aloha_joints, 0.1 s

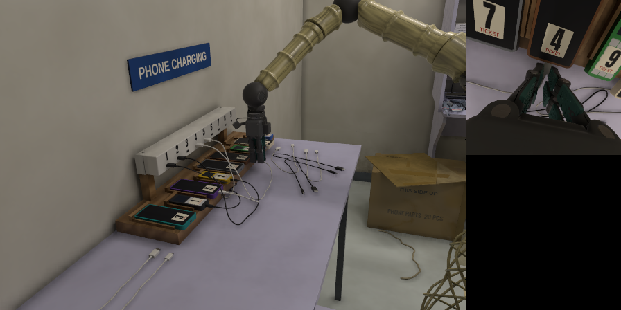R joints 131 48 22 99 -63 -55 54, 731 -443 856, -1 1 -100, -47 -88 0, 11. Torso joints 594. Base. Camera 902 799 1356, -6 -93 -36, -100 8 -5
[2.289, 0.830, 0.381, 1.733, -1.102, -0.956, 0.945, 0.10, 0.594, 0.000, 0.000, 0.000]

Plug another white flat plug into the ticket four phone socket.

[2.288, 0.828, 0.379, 1.729, -1.110, -0.946, 0.950, 0.00, 0.594, 0.000, 0.000, 0.000]
